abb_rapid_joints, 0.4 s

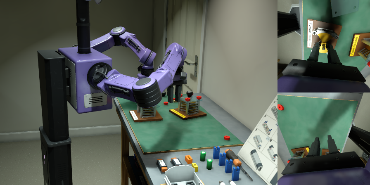R joints 137 86 63 130 -28 -130 2, 360 -324 187, 0 0 -100, -100 -1 0, 28. L joints 112 9 79 105 -43 -93 16, 356 -70 121, 0 0 -100, 97 -24 0, 30. Torso joints 731. Base. Camera -423 -1548 673, 42 85 -30, 90 -44 2
T_ROB_R: MoveAbsJ [137.4,85.8,62.7,130.2,-27.8,-129.8,1.9], vmax, fine, tool0;
T_ROB_R: g_MoveTo 28.0;
T_ROB_L: MoveAbsJ [112.4,8.5,79.0,105.2,-42.7,-92.6,16.2], vmax, fine, tool0;
T_ROB_L: g_MoveTo 30.2;
Set_torso [730.8];
Set_base [0.0,0.0,0.0];

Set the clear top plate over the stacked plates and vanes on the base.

T_ROB_R: MoveAbsJ [130.0,62.8,68.6,125.2,-30.3,-112.7,2.5], vmax, fine, tool0;
T_ROB_L: MoveAbsJ [115.4,17.3,78.9,109.5,-39.3,-95.2,18.6], vmax, fine, tool0;
Set_torso [731.8];
